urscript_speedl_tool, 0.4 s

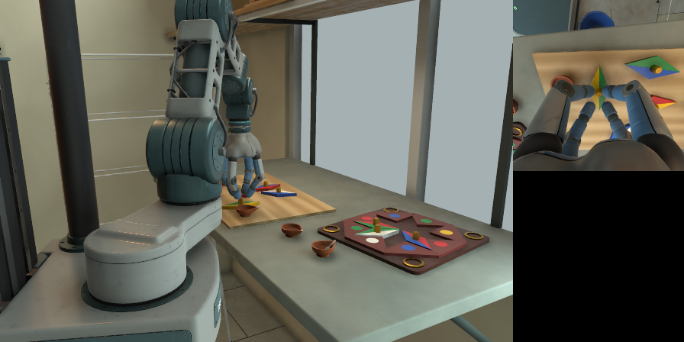R -46 313 1075, 0 100 -1, 40 0 92, 25, tips 0 -22 158, 22 0 158, 0 22 158, -22 0 157. Base. Camera 368, 0 23 97, 100 2 0

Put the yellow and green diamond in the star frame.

speedl(in_tool([0.003, 0.001, 0.035, 0.00, 0.00, 0.00]), a=5)
rq_move(237)
set_thumb([0.000, 0.018, 0.000])
set_index([-0.015, 0.000, 0.001])
set_middle([0.000, -0.019, 0.000])
set_ring([0.015, 0.000, 0.002])
set_base([0.000, 0.000, 0.000])
